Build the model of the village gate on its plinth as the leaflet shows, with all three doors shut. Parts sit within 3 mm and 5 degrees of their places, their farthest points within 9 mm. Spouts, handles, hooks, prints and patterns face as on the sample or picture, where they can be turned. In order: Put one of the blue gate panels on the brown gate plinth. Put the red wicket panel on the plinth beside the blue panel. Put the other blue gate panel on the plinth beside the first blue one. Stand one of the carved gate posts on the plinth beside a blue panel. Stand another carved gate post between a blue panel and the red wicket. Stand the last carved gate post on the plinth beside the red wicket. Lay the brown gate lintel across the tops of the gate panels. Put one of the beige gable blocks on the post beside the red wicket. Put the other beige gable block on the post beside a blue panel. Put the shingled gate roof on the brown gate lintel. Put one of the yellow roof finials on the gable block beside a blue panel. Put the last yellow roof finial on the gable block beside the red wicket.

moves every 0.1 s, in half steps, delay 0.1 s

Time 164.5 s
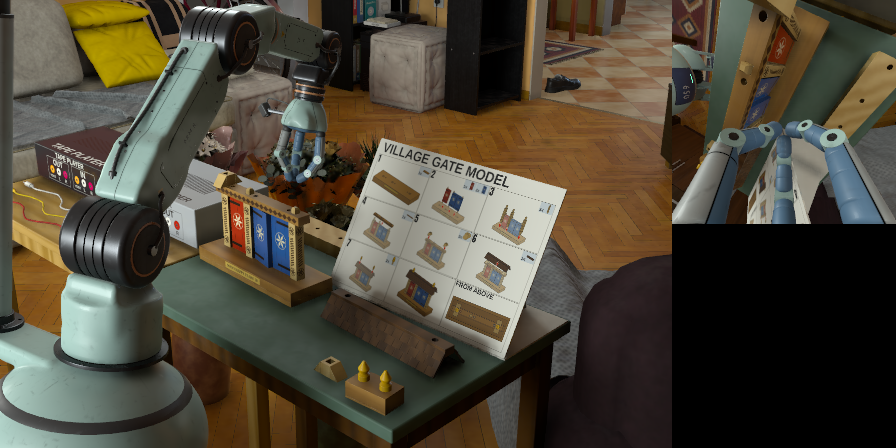C523 R479652691488598482569521569001t500490645i507504644m493504644e449573624

R478426499517422481500
R468438488513422479500
R454456476509422476500i501501500
R442472467506422474500
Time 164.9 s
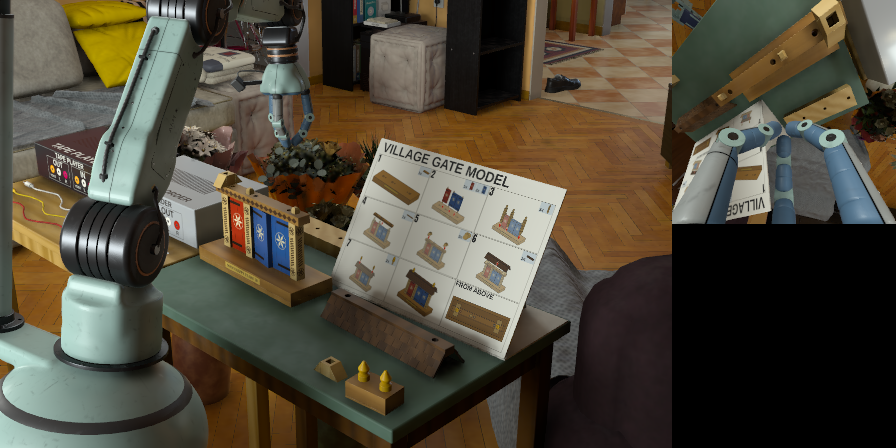C523 R474636691511599494519504598007t500488646i510506647m490506647e439559610

R432496458500424472500
R431518452494426469500
R441538453490426467500
R451556459487428466500
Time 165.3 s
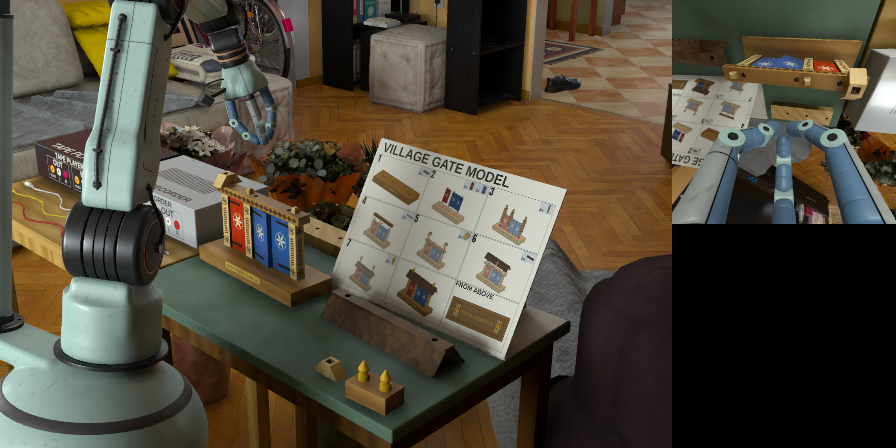C523 R460637682534594506463508593008t500488646i510506646m490506647e430549594

R463576464484430463500
R473592465480432461500
R482604469477438460500
R489612472477442460500
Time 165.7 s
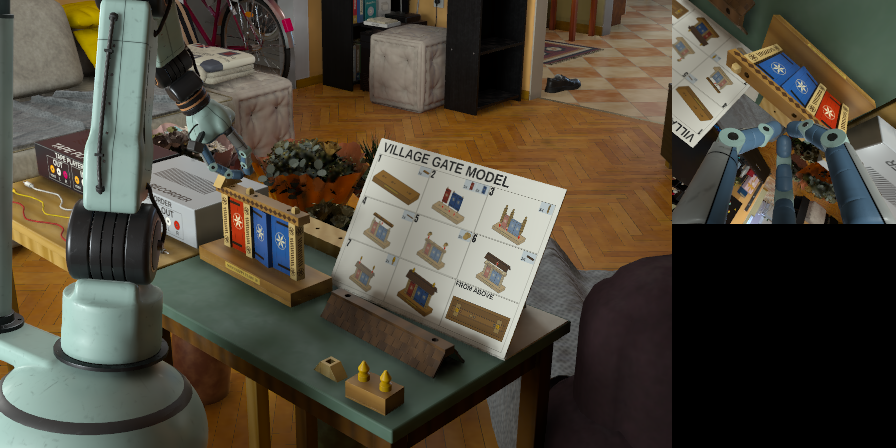C523 R453654674554582518428534560008t500488646i510506646m490506647e427550596

R492604479478452466500
R497588483482464473500
R507562492490480483500
R512540497495492491500
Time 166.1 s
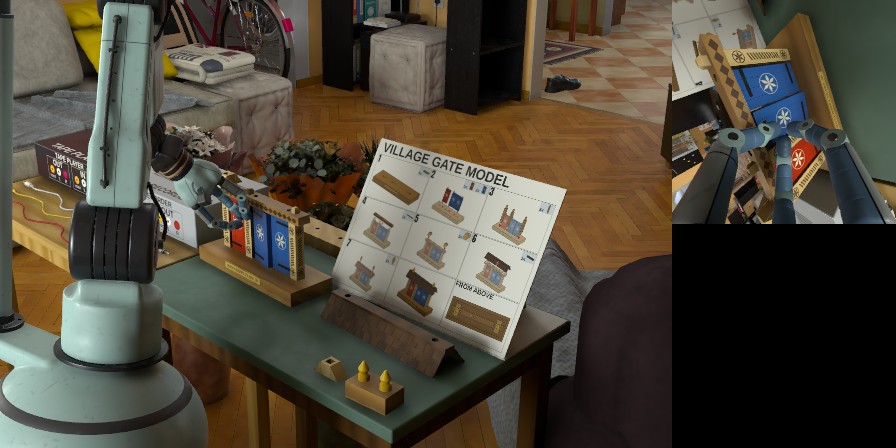C523 R452675670565571525424559528008t500488646i510506646m490506647e424557611

R512518500
hold
hold
hold
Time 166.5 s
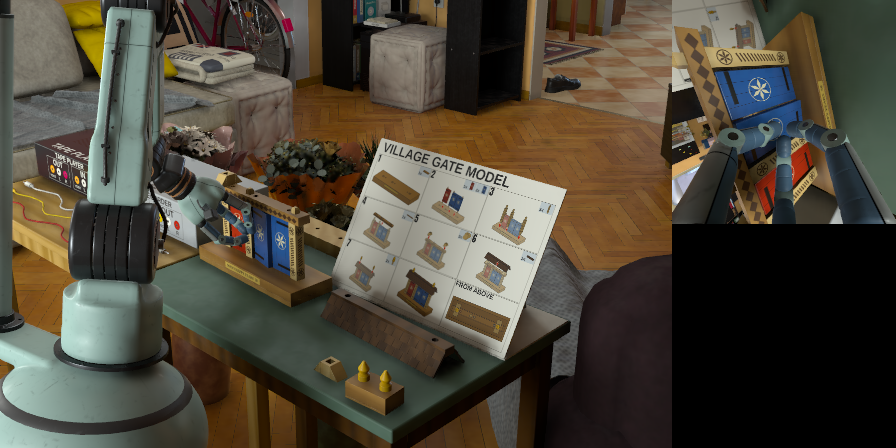C523 R454679669566570526425561527008t500488646i510506646m490506647e424558613

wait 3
R506504503
R511508507
R518512511
R520514511
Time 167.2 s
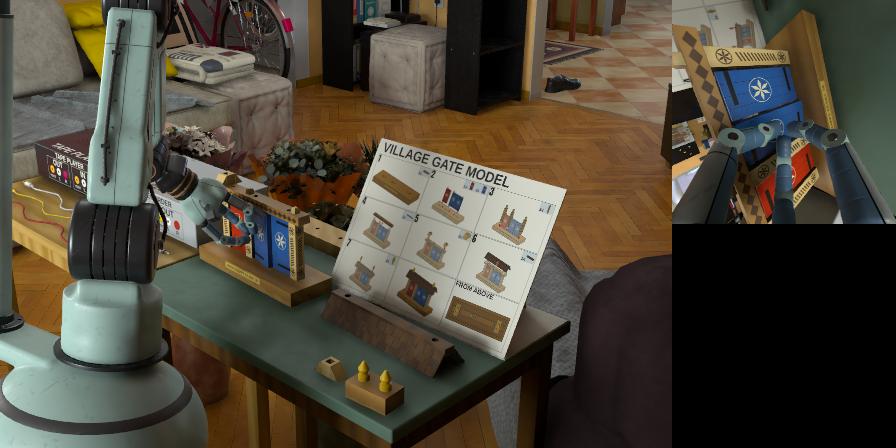C523 R456680671566570526425561527008t500488646i510506646m490506647e425559615

R519512510
R514508508
R510506506
R509502504
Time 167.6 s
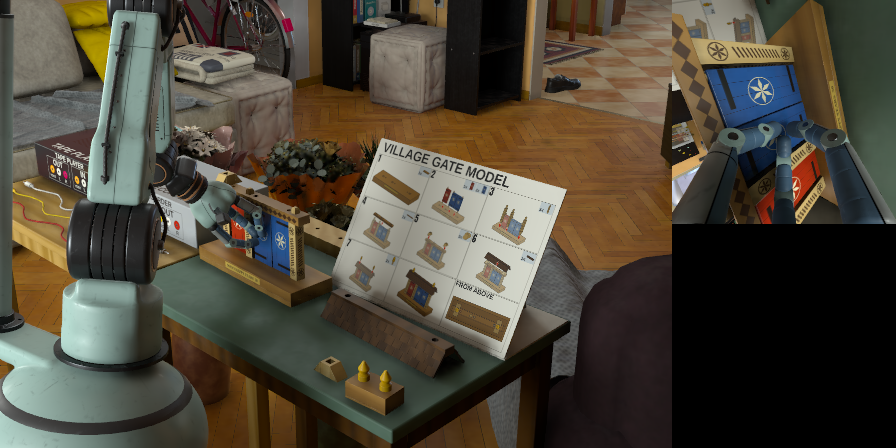C523 R459682673566570525425561527008t500488646i510506646m490506647e426561617

R509500504
R509500504
R501498502m497500500
R492496498m496500501
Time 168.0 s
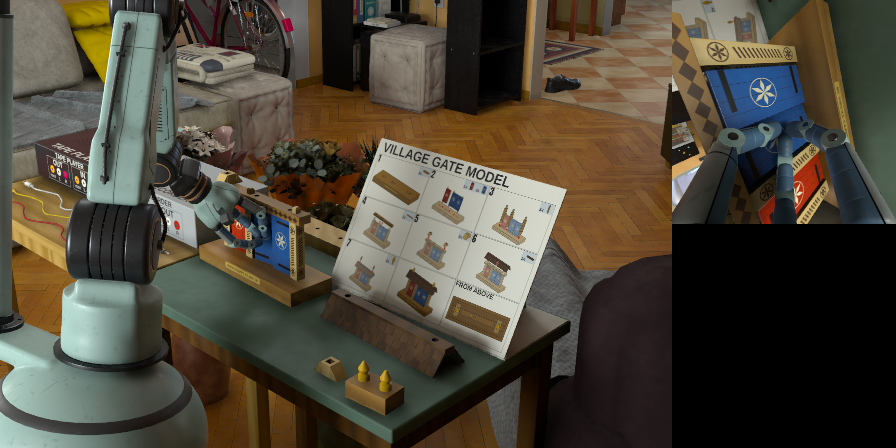C523 R461682673566570526425561526007t500488646i510506646m493506646e427561617

R484492496m495500501
R480490493
R482490492m499500500
R485492495m501500500
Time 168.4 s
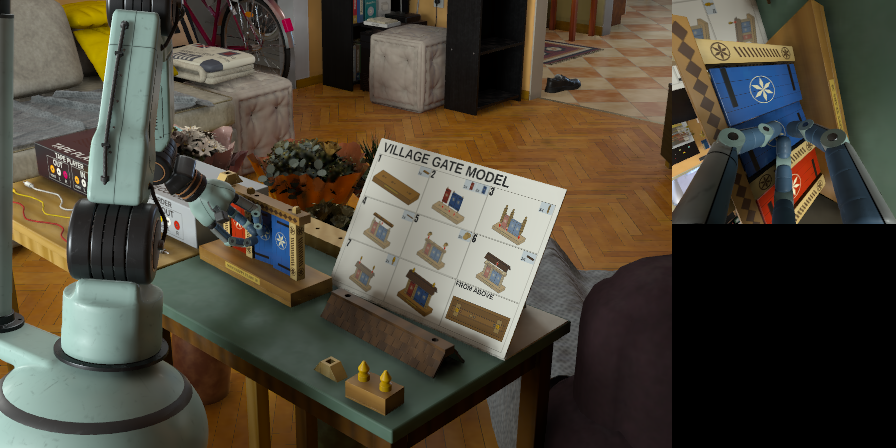C523 R457681672566570526425561527009t500488646i510506646m488506647e425559615

R492496498
hold
hold
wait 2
R491492496t500492500i507504500m494504500
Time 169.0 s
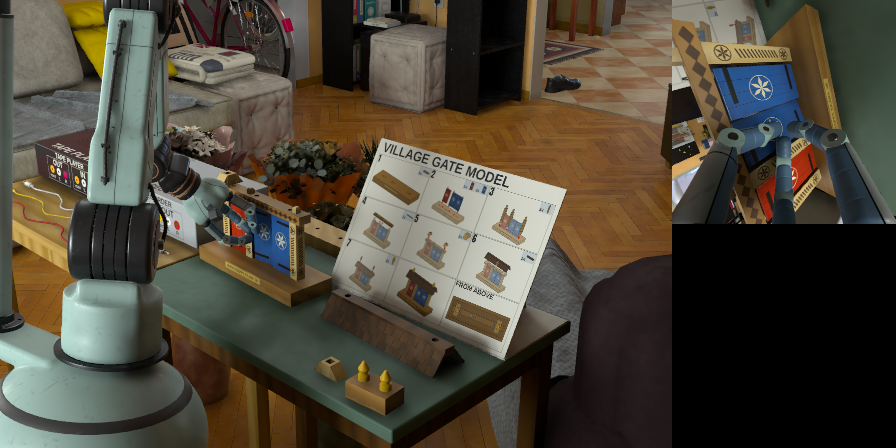C523 R456680671566570526425561527008t500488646i510506646m489506647e425559614

R483478494501502502500
R485460495508512509500
R491444496515526522500m497502500
R497426499521540532500
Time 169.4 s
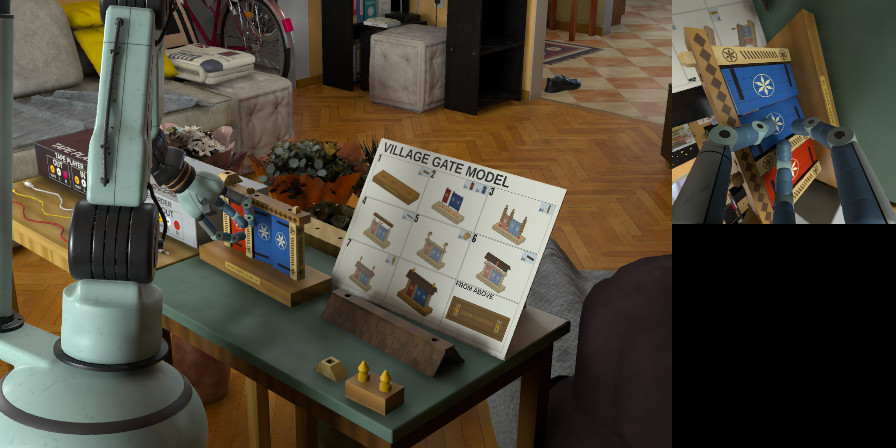C523 R453673670564573524424556534022t500480646i517510646m484509647e425554606

R503414501524552537500
R510420506526560541500
R517434513523564540500
R528448521517568538500
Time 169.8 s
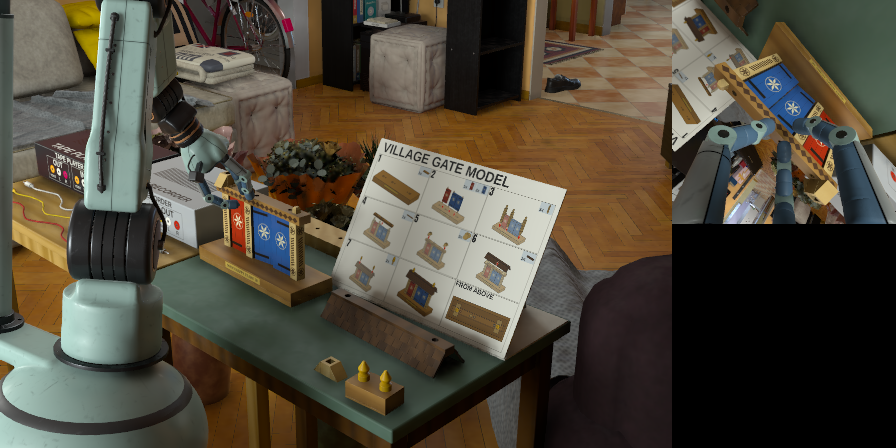C523 R454656671550585516434525571024t500480646i517510646m483510646e429549592

R537462527515570538500
R544476532511572535500
R550486536507572533500
R553496541504574530500
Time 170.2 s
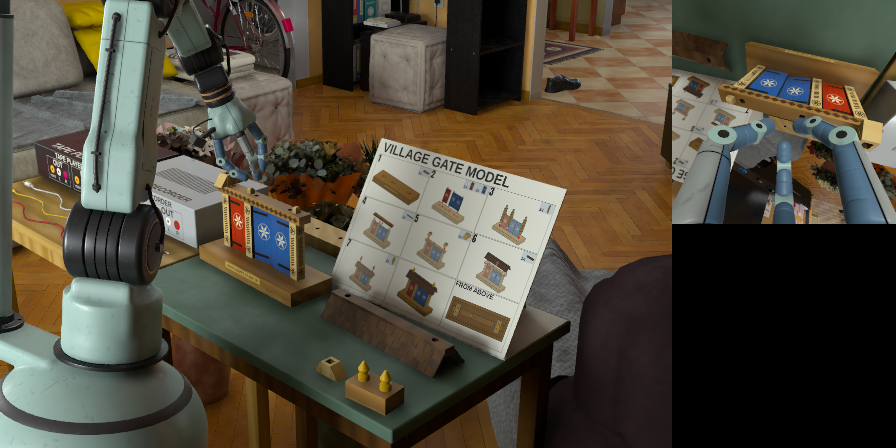C523 R464648678527596502483502599024t500480646i517510646m483510646e433551598

R553504541503576529500
R550516536496576525500
R545524530492576523500
R536536526487576521500
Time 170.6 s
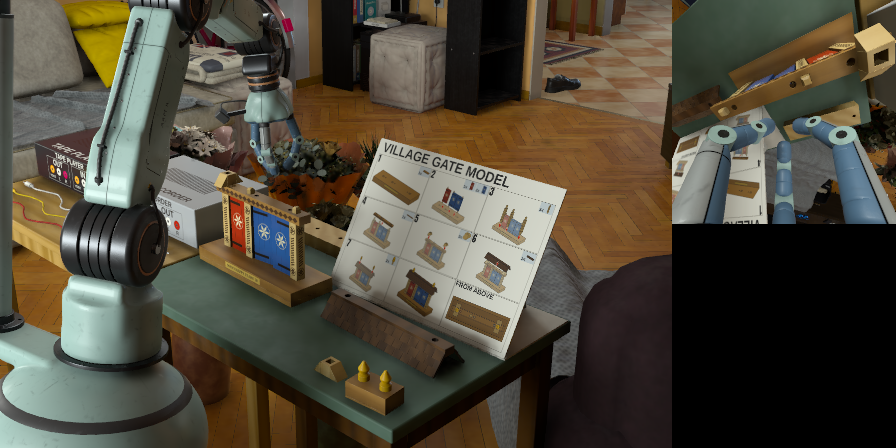C523 R473651684507599492533505594024t500480646i517510646m483510646e442562613

R528546521484574521500
R521558516480574518500
R515568510477574516500
R510582506470574512500
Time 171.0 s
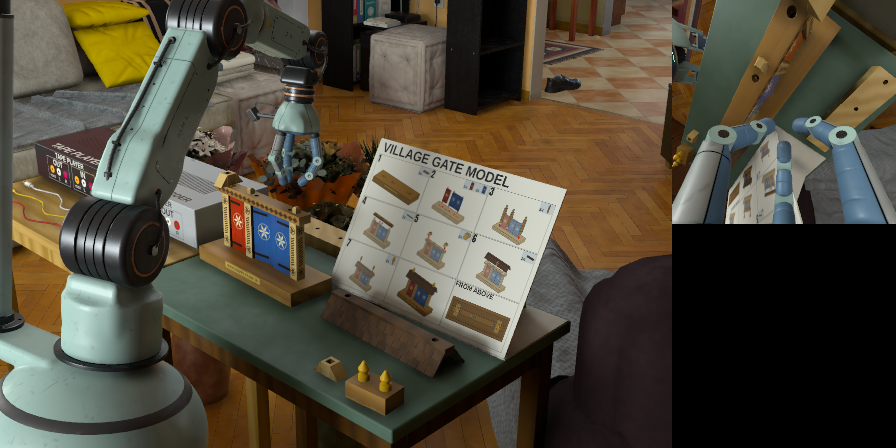C523 R478662688484597481576524560024t500480646i517510646m483510646e453577626

R505590501468570512500
R501588497470560508500
R499578494475548505500
R496558489484528505500
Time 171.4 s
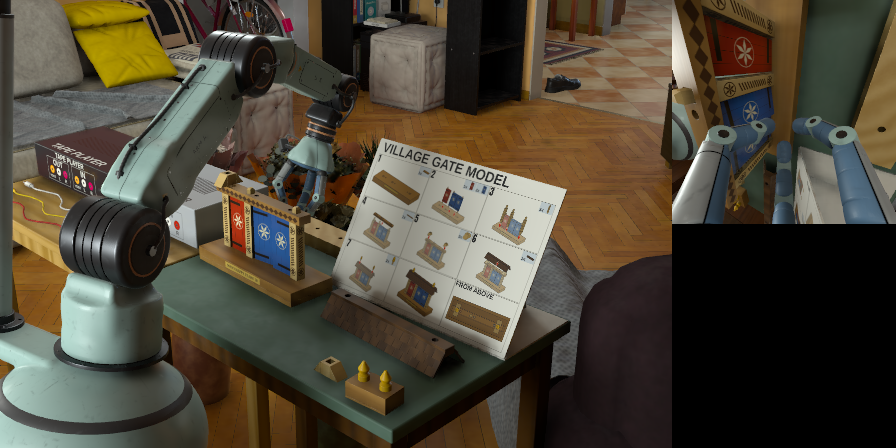C523 R479680688465590472592539510024t500480646i517510646m483510646e461594635

R493538483492512502500
R496518489
R498506497
hold
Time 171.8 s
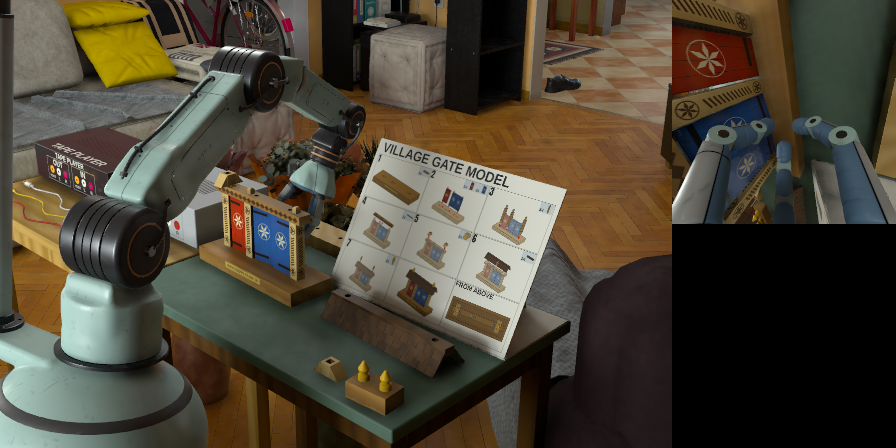C523 R477687685461587471591540499024t500480646i517510646m483510646e462596635

hold
hold
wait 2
R498502492
R495506484
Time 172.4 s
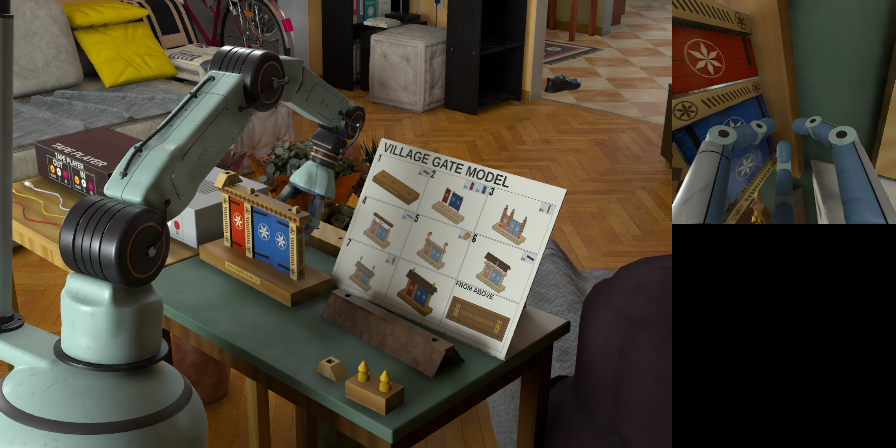C523 R477688685461587471591540500024t500480646i517510646m483510646e462595635

R492508479
R493510476501500502500
R493510476
R493508481
